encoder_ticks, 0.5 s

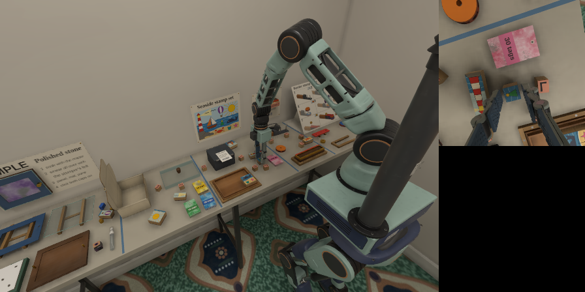R joints -28 40 -20 114 25 31 83, 464 93 842, 0 0 -100, -100 3 0, 38. Torso joints 379. Base. Camera -219 574 1519, 76 -29 -58, -42 -90 -11
1729,2503,1826,3342,2337,2395,2987,38,379,0,0,2048

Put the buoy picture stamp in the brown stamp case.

1731,2506,1828,3342,2339,2391,2985,21,379,0,0,2048
